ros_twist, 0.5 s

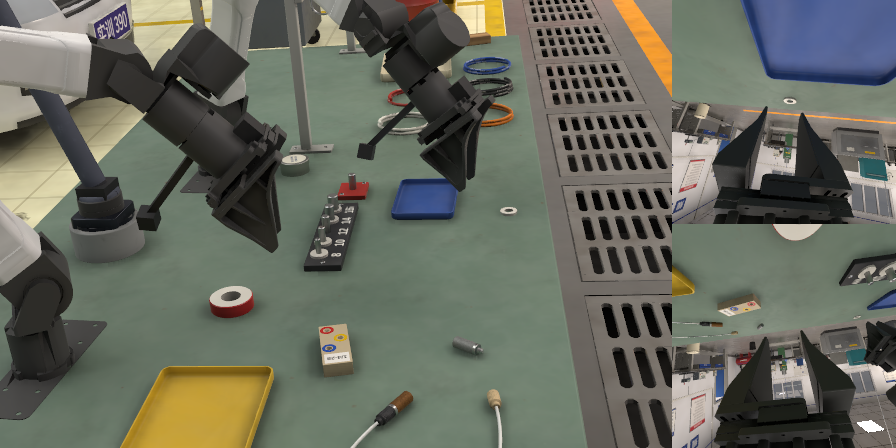R 309 -178 112, 67 14 -73, -21 98 0, 42. L 495 133 56, 61 -12 -79, 19 98 0, 42. Camera 644 -1098 563, -24 88 -42, 97 22 -9

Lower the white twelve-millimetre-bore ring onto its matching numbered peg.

right_twist: {linear: {x: 0.000, y: 0.000, z: 0.000}, angular: {x: 0.00, y: 0.00, z: 0.01}}
right_gripper: {position: 0.041}
left_twist: {linear: {x: 0.106, y: 0.009, z: -0.036}, angular: {x: 0.02, y: 0.04, z: 0.01}}
left_gripper: {position: 0.042}
